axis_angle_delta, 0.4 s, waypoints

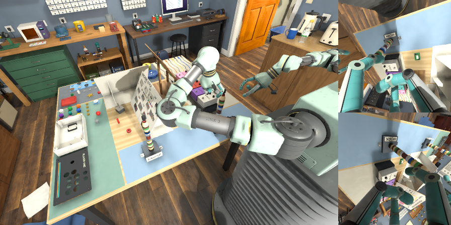R 433 -66 259, 27 60 -75, 31 68 66, 50, tips 0 28 103, 31 17 147, -31 17 147. L 444 182 331, 7 -25 -97, -25 93 -26, 50, tips 0 -28 102, 31 -18 146, -31 -18 147. Base. Camera -76 629 857, 67 -26 -70, -42 -91 -5

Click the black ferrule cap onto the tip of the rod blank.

right position: 0.0 0.1 0.0; rotation: -0.96 -0.17 -0.23 0.1; gripper: 5.0; thumb: 0.0 0.0 0.0; index: 0.0 0.0 0.1; middle: 0.0 0.0 0.0
left position: 0.0 9.2 0.0; rotation: 0.69 0.72 0.05 0.2; gripper: 5.0; thumb: 0.0 0.0 0.0; index: 0.0 0.0 0.0; middle: 0.0 0.0 0.0
base: 0.0 0.0 0.0
